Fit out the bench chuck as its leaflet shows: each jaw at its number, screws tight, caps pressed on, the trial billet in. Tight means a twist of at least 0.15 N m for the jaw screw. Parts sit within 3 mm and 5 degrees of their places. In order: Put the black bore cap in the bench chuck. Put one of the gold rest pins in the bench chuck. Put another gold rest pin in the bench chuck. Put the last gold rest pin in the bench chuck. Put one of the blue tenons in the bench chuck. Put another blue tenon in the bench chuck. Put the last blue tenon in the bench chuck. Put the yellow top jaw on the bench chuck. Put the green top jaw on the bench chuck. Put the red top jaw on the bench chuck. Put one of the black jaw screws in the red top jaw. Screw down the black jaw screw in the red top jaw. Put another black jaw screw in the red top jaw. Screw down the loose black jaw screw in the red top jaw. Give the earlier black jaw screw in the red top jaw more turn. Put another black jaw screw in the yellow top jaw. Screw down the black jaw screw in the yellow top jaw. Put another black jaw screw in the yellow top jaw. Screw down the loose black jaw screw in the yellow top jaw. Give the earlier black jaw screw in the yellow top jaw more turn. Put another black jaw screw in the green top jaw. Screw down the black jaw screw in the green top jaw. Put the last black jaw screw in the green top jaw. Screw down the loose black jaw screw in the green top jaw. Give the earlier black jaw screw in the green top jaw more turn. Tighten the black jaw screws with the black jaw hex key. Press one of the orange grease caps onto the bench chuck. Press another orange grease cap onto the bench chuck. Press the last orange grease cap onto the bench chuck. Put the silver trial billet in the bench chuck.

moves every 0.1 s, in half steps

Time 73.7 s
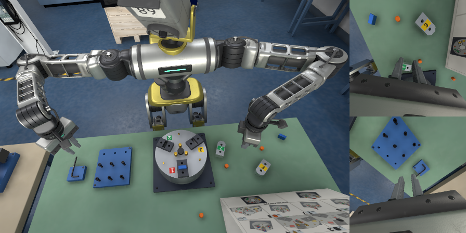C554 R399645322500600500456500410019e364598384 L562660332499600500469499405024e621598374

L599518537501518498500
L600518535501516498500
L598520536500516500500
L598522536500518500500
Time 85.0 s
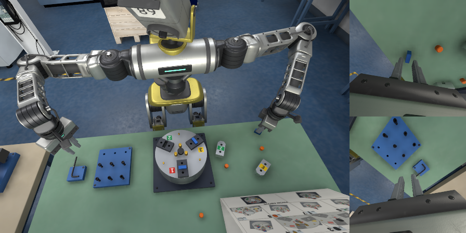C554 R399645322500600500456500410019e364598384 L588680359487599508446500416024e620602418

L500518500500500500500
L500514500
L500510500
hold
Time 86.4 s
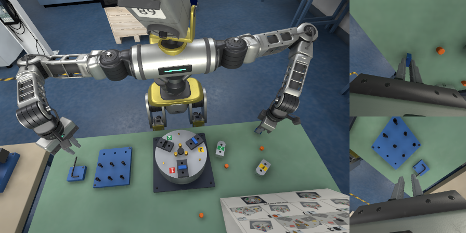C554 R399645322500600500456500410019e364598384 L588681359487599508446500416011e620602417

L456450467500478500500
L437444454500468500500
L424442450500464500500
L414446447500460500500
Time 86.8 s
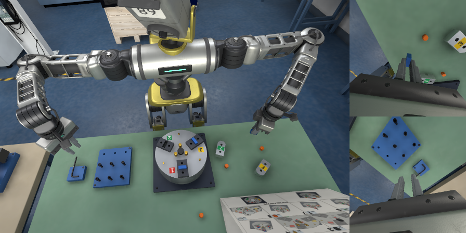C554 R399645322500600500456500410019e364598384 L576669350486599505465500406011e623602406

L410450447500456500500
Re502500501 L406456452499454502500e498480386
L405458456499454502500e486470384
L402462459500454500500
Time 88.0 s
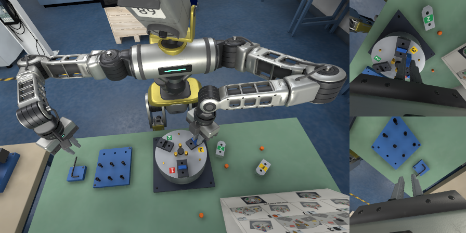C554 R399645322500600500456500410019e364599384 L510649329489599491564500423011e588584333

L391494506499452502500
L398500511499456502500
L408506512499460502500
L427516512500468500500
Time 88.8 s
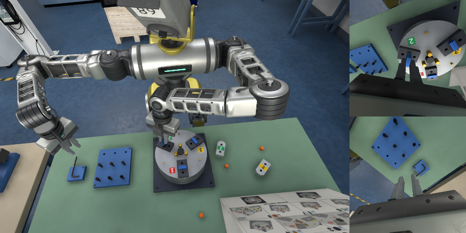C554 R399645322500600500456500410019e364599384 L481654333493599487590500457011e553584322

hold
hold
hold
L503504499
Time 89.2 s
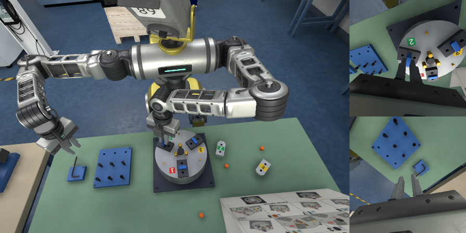C554 R399645322500600500456500410019e364599384 L481655333493599487590500457011e553584322

L503506499
L500508500
L500508500
L500510500
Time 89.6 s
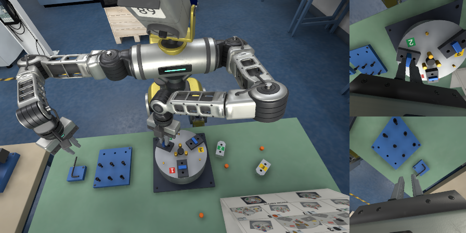C554 R399645322500600500456500410019e364599384 L481657333493599487590500457011e553585322

L500512500
hold
L500502500498500499500
hold
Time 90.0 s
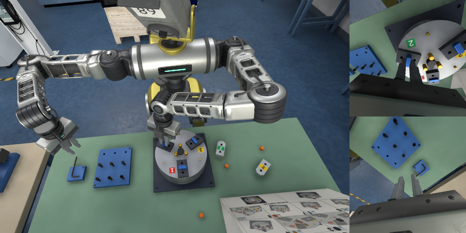C554 R399645322500600500456500410019e364599384 L481658333493599486590500457011e552586322

hold
L500508500
L500516500
L500514500
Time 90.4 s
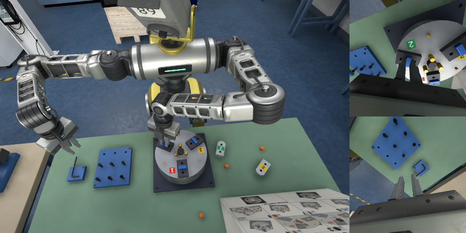C554 R399645322500600500456500410019e364599384 L481660333493599486590500457011e552587322

hold
hold
L500502500500500500510
L500502500500500500508
hold
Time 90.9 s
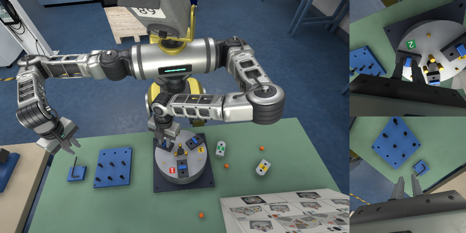C554 R399645322500600500456500410019e364599384 L481660333493599486590500457019e552587322

hold
hold
hold
L500486500
L505472497
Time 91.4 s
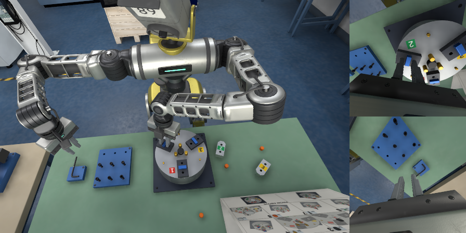C554 R399645322500600500456500410019e364599384 L481658333493599486590500457019e552587322

L527466494503502499500
L556468491503506499528
L581478484503508499500
L599490480505510497500
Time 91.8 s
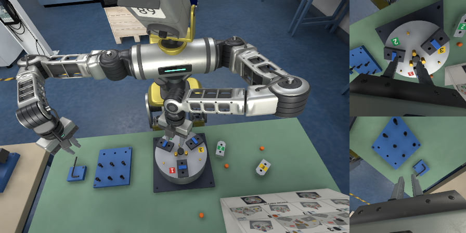C554 R399645322500600500456500410019e364599384 L494653330494599488588500453047e565583324

L606500480505510497500e612500537
L606506480505510497500
L606510480503510497500
L607514481503510497500
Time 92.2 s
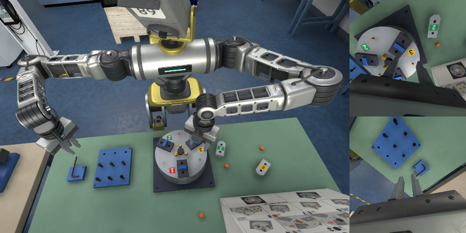C554 R399645322500600500456500410019e364599384 L517654326494599492584500446047e589585334

L606516480504510495500
L606518480504510495500
L604520479503510497500e569518571
L604522479505510497500e562514573
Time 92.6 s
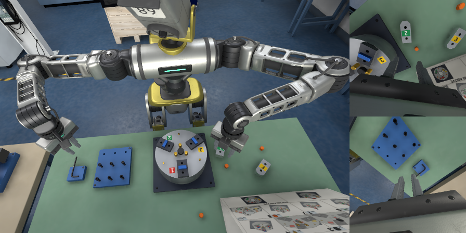C554 R399645322500600500456500410019e364599384 L540658322496600495580500440047e607590349

L604526479503510497500
L603530481504510495500
L603532481504510495500
L599536482503510497500
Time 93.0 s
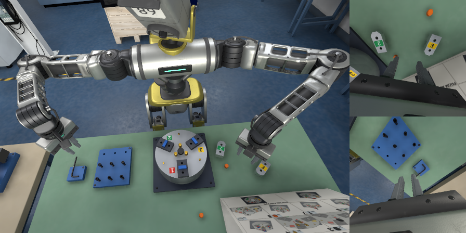C554 R399645322500600500456500410019e364599384 L562665317498600498576500434047e616594363

L590538483503510497500
L581538484503508497500
L568534486501506496500
L552532490501506498500
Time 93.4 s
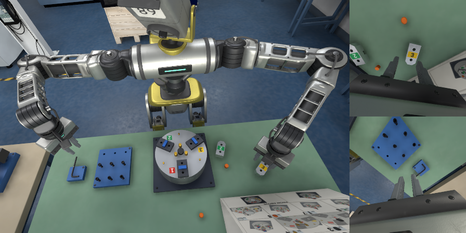C554 R399645322500600500456500410019e364599384 L579673314500600500572500430047e619598370

L527528494e499500502
Re502496501 L509524499
L498514499
hold
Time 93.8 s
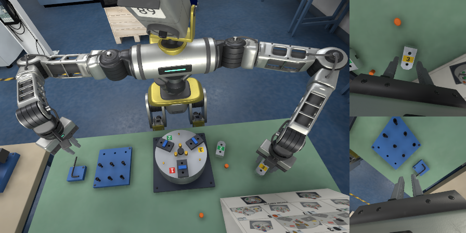C554 R399645322500600500456500410019e364598384 L581677314499600500571501429047e619598370

L500502500
hold
hold
L501510498500498500500
L501520496
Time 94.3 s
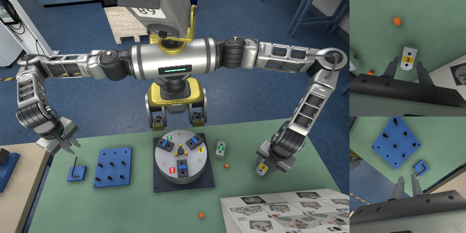C554 R399645322500600500456500410019e364598384 L581679314500600500571500430047e619598370

L501520498501498498500
L500516500
L500520500
L500526500
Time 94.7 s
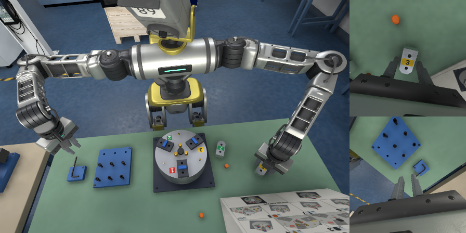C554 R399645322500600500456500410019e364598384 L581683314500600500572500431047e619599368

L500522500
L500512500
hold
hold
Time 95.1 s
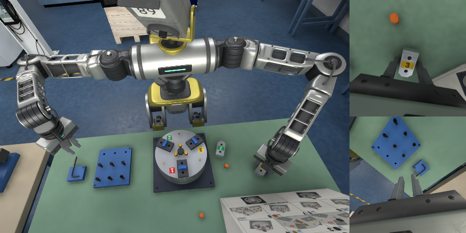C554 R399645322500600500456500410019e364598384 L581685314500600500572500431047e618600367

L500500500500500500460
L500500500500500500460
L500500500500500500460
L500500500500500500490
L500500500500500500490
L500500500500500500490
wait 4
L500488500
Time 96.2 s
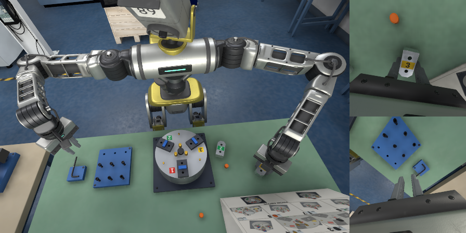C554 R399645322500600500456500410019e364598384 L581685314500600500572500431035e618600367

L495476503
L477460507499502502500
L453450514500504500500
L432446520500506500500
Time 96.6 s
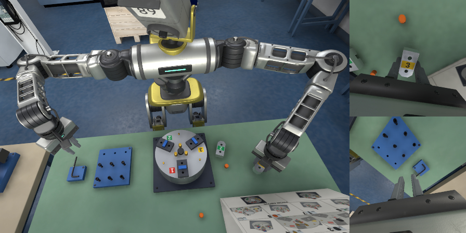C554 R399645322500600500456500410019e364598384 L576678315500600500571500430035e619599368

L419446524500506500500
L413446526500508500500
L411450528500508500500
L408454529500508500500
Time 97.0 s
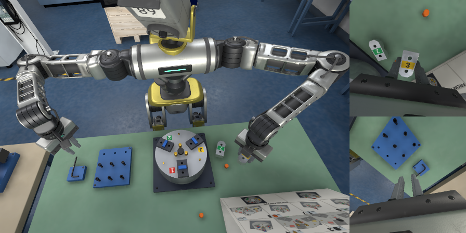C554 R399645322500600500456500410019e364598384 L558666321500600500567499426035e615595361

L406458530502508501500e459470438
L406460530502508501500
L407462528500508500500
L404466530499508502500
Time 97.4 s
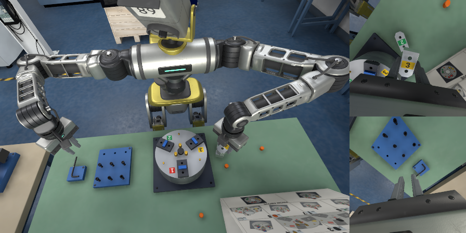C554 R399645322500600500456500410019e364598384 L538658327501600500562499422035e605589347

L404468530499508502500
L411472528502508501500e426474442
L420478524502506501500e425474452
L432488520499504502500
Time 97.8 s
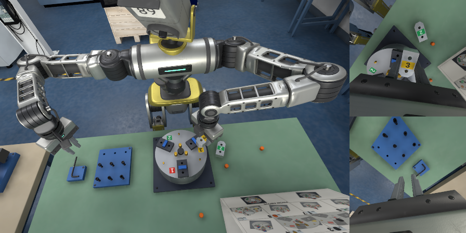C554 R399645322500600500456500410019e364598384 L518652333501600501558500419035e589584335

L446498516499504502500
L470512509
L491520503500502500500
L500514500
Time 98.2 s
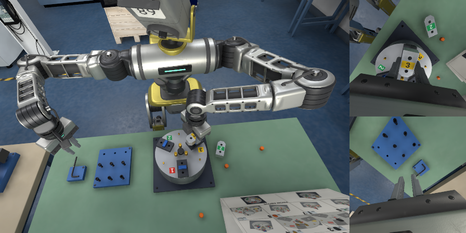C554 R399645322500600500456500410019e364598384 L511654335500600500556500417035e581584330

L502506501
hold
L500500500
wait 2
L500502500
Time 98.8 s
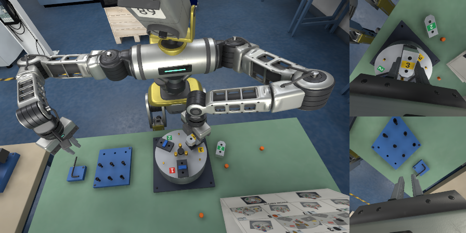C554 R399645322500600500456500410019e364598384 L511655335500600500556500417035e581584330

L499504502502498501500
L499506502
L500508500
L500508500
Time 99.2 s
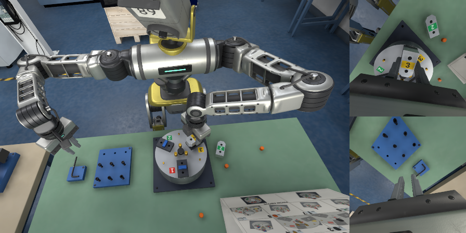C554 R399645322500600500456500410019e364598384 L511656335500600501557501418035e581585330

L500508500
L500510500
L500512500
hold
